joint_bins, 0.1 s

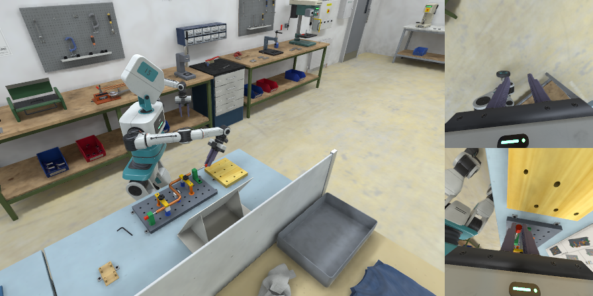R joints 91 -14 -115 32 -71 116 -6, 467 -83 93, -42 -46 -78, 74 -67 -1, 17. L joints 50 133 -52 132 114 -78 105, 201 470 183, 0 0 -100, 98 17 0, 50. Torso joints 355. Base. Camera 696 -1442 1147, -8 83 -56, 100 8 -2

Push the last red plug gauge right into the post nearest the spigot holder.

130 134 130 139 130 126 135 2 128 128 128 128 128 128 128 100 128 128 128 128
